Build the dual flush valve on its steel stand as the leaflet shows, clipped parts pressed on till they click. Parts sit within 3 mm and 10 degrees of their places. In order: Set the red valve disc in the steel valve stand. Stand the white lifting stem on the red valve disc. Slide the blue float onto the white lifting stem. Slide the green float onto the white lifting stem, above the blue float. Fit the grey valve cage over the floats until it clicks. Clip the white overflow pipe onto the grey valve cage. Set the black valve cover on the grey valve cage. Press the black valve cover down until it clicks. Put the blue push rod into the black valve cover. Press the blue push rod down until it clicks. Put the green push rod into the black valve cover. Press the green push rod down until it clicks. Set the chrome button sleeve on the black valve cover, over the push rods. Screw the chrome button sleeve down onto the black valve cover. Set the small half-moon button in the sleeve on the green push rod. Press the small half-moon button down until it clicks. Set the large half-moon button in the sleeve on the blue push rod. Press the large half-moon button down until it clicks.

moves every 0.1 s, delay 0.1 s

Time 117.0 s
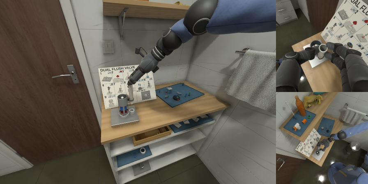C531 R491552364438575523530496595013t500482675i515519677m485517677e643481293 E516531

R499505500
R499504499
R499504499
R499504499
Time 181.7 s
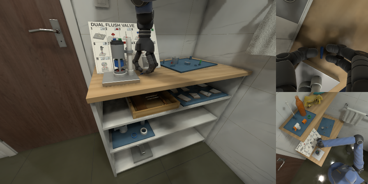C531 R509545382500600500573500432019t500478659i515520660m485520660e584448298 E516531

hold
hold
R499500500
hold
R499501499
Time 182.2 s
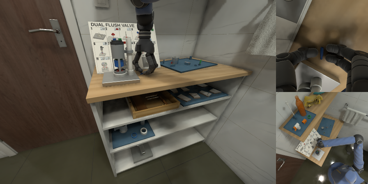C531 R509546382500600500573500432019t500478659i515520660m485520660e585449298 E516531

hold
R499500499
R499500500
R499501500
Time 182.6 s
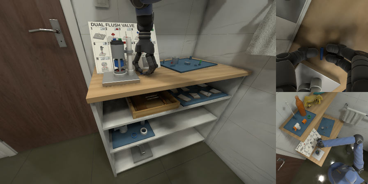C531 R509546382500600500573500432019t500478659i515520660m485520660e585449298 E516531

hold
R499501499
hold
Ri500501500
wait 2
Rt500505500i500496500m500496500
R499500499
Rm500496500
Rt500503501i500496501m500496501
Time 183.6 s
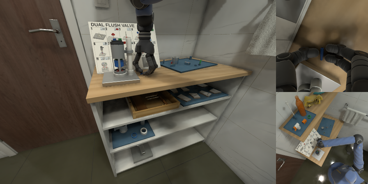C531 R509546382500600500573500432012t500483658i515517659m485517660e585449298 E516531

Rt500503501i500496501m500496501
Ri500496501m500496501
R499501500t500504500i500495500m500495500
Rt500504500i500495500m500495500
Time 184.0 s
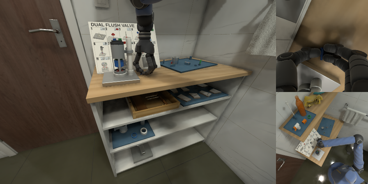C531 R509546382500600500573500432004t500486659i515512660m485512660e585449299 E516531

Rt500499500i500495500m500495500
R499500499t500500499i500499499m500499499
Rt500502498i500499498m500499498
hold
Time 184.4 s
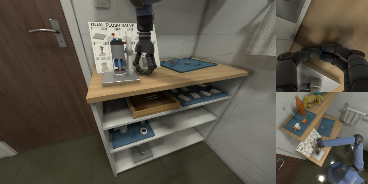C531 R509546382500600500573500432002t500486658i515510660m485511660e585449298 E516531

Rt500504498i500498499m500498499
Rt500503499
Rt500502499i500498500m500498500
R499500500
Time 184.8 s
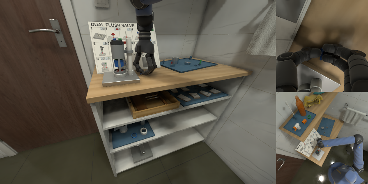C531 R509546382500600500573500432001t500487658i515511660m485511660e585449298 E516531

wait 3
Rt500503499
Rm500498499
hold
hold
R499497499
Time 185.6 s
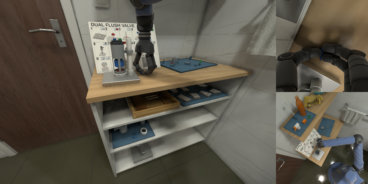C531 R509546382500600500573500432001t500487658i515511660m485511660e585449299 E516531

R499495499
R499493499t500502499
R499492500m500499500
R499490500
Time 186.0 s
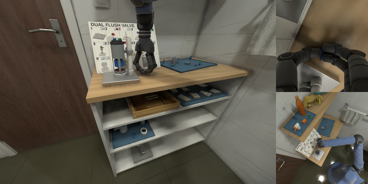C531 R509544382500600500573500432001t500487658i515511660m485511660e584448297 E516531

R499489499
R499488499m500498499
R499489500
R499493500
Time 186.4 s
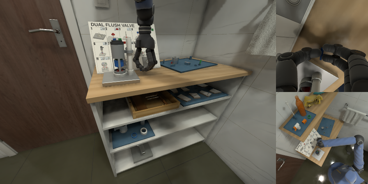C531 R509540382500600500573500432001t500487658i515511660m485511660e583446296 E516531

hold
hold
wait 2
R499489497504499499500
R500477495508497499500
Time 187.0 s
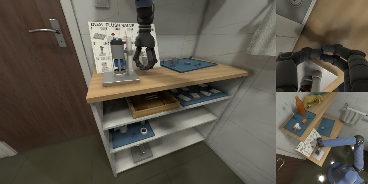C531 R509539382501600500573500432001t500487658i515511660m485511660e583445294 E516531

R501465493512495499500
R501459493515494499500
R501454492516493499500
R501452491517492499500e515482460
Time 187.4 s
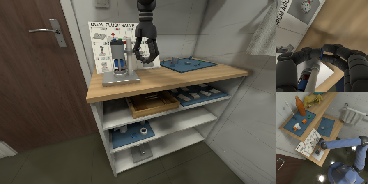C531 R509524380501598519578511439001t500487658i515511660m485511660e588438280 E516531

R502451491517491499500e517484459
R502451491517491499500e519488461
R499455492516490499500i500497498e519492466
R495461492515489498500e520498479
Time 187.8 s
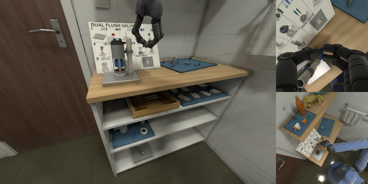C531 R511503377499590543586523454001t500487658i515511660m485511660e595432263 E516531

R489471493513488496500e518503493
R484482495511487495500
R479490495510486494500m500497499e506501498
R477493494510485493500t500503499e507505507
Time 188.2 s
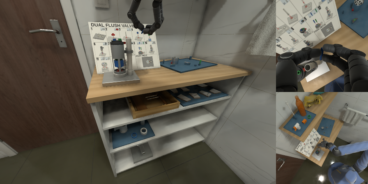C531 R505492375494581558594524476001t500487658i515511660m485511660e599432260 E516531

R476495494510485493500e507506508
R475495495510486494500e504503504
R475495493511486494500e507506509
R476496492512487494500e509507511
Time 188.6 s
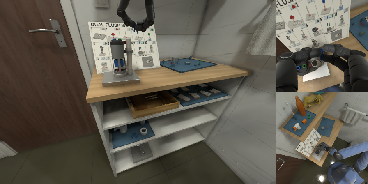C531 R495490373489573567599516500001t500487659i515511660m485510660e601434263 E516531

R480498492514489494500e506503503
R481498490516491494500e502498494
R483499489517492495500e502498492
R485501490517493497500e507504503
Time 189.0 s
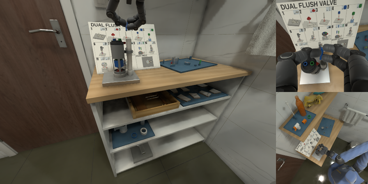C531 R487489370484558580598504517001t500487659i515511660m485510660e602434262 E516531

R487501491517493499500e512510514
R488501492517493501500e512510512
R489500492518493503500
R490500492518493504500
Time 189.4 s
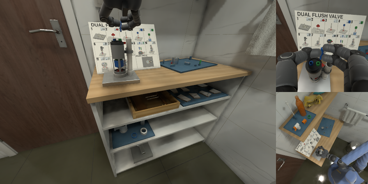C531 R481489366476537590596497527001t500487659i515511660m485510660e606437265 E516531

R491501493517494504500
R490501494517494504500
R490501495516494504500
R492502496513494504500
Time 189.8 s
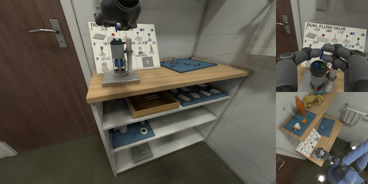C531 R477488364466512593594494535001t500487659i515511660m485510660e607439269 E516531

R495506497509496502500
R497509498505498501500e499503508
R497507498e499501504
Re501502502
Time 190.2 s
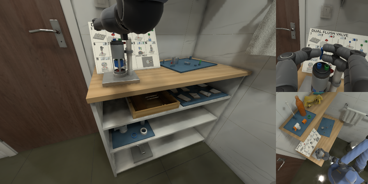C531 R475491363461501592592493539001t500487659i515511660m485510660e607440272 E516531

hold
hold
R499500500
hold
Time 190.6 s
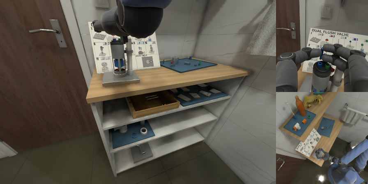C531 R475491363461501592592493539001t500487659i515511660m485510660e607440273 E516531

R499500500
R499500500
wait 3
R499500499
R499501498500500498500
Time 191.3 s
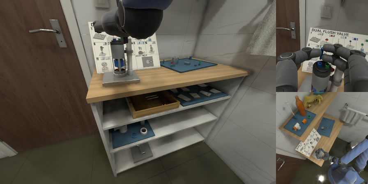C531 R476492363461501592592493539001t500487659i515511660m485510660e607441273 E516531

R499502498499500497500
R499502498
R499503498
R498503499500500499500
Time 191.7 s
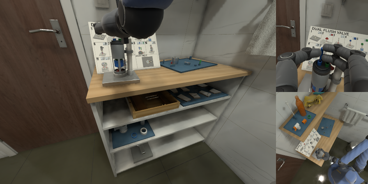C531 R476493363461502592592491539001t500487659i515511660m485510660e607440273 E516531

R498503499
R499502499
R499502499
hold
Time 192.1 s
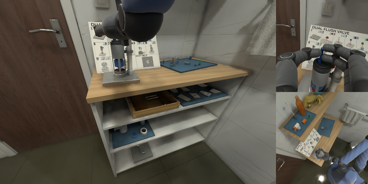C531 R476494362461503592592491539001t500487659i515511660m485510660e606440273 E516531

R498501500
R498501499
R499501499
hold
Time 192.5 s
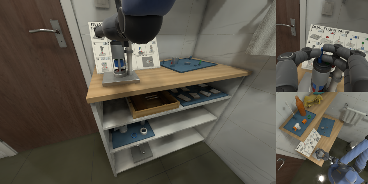C531 R476495362461503592592491539001t500487659i515511660m485510660e606440274 E516531

Ri500497499
Rt500502499i500498499m500499499
hold
Rt500501499i500499499
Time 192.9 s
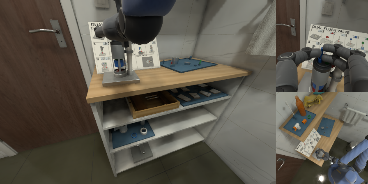C531 R476495363461503592592491539001t500487659i515511660m485510660e606441274 E516531

Rt500501500i500499500m500499500
Rt500498500i500501500m500502500
Rt500497500i500503500m500503500
Rt500495500i500505500m500505500
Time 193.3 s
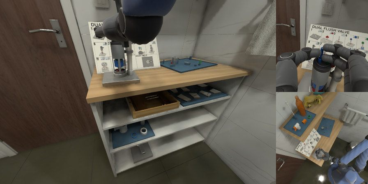C531 R476495362461503592592491539003t500485659i515512660m485511660e606440274 E516531

Rt500492500i500508500m500510500
Rt500491500i500510500m500514500
Rt500494500m500513500
Rm500507500
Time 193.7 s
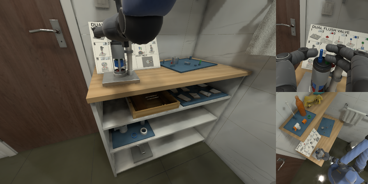C531 R476495362461503592592491539023t500476659i515521660m485524660e606440274 E516531

Rm500501500
Rm500497500
hold
hold
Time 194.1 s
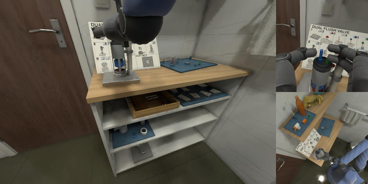C531 R476495362461503592592491539025t500476659i515523660m485524660e606440274 E516531

hold
hold
hold
R498498498
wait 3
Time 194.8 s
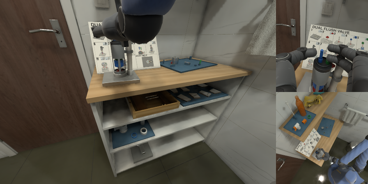C531 R475495362461503592592491539025t500476659i515523660m485523660e606440273 E516531

R499491500
R499482500
R497479499
R494481498
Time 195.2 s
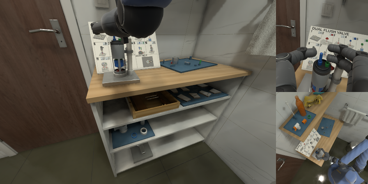C531 R476490362461503592592491539025t500476659i515523660m485523660e608440272 E516531

R486488498e490494496
R481496498
R484501499
R491502499
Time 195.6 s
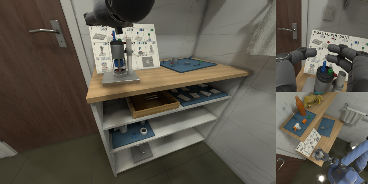C531 R470486362461503592592490539025t500476659i515523660m485523660e602438271 E516531

R497503499
R498504499
R499505499
R498505499
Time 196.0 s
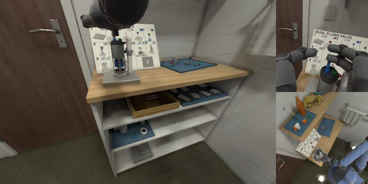C531 R469488362461503592592491539025t500476659i515523660m485523660e600437272 E516531

R498506499
R498508500
hold
hold
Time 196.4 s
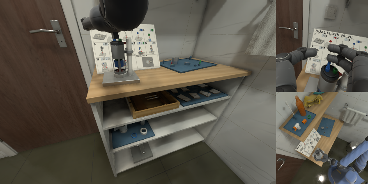C531 R469489362461502592592490539025t500476659i515523660m485524660e600438273 E516531

R499500500
R500494500
R500489500
R499487499m500499500e505499494
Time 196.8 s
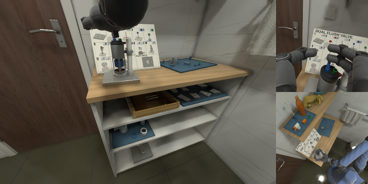C531 R469488362461503592592490539025t500476659i515523660m485523660e601438272 E516531

R498491498
hold
R499499500
hold
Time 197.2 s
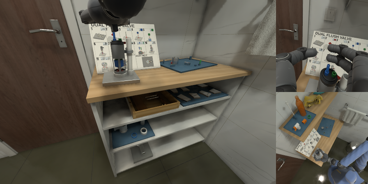C531 R469485362461503592592490539025t500476659i515523660m485522660e601437270 E516531

Rm500501500
hold
Rt500497502i500502502m500503502
Rt500483513i500516513m500517513
Rt500460520i500541520m500541520
Rt500444516i500553516m500553516
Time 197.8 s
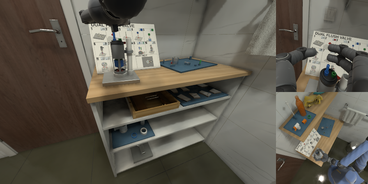C531 R469485362461503592592491539042t500467667i515531668m485532668e601437270 E516531

Rt500454506i500547506m500546506
Rt500473499
Rt500485497i500516498m500516498
Ri500508498
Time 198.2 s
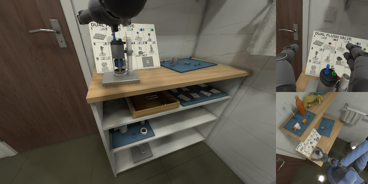C531 R469485362461503592592491539147t500414678i515584680m485584679e601437270 E516531

Rm500505499
hold
R504497498498501500500t500509500i500492500m500492500
R514493497495503500500t500512500i500488500m500488500
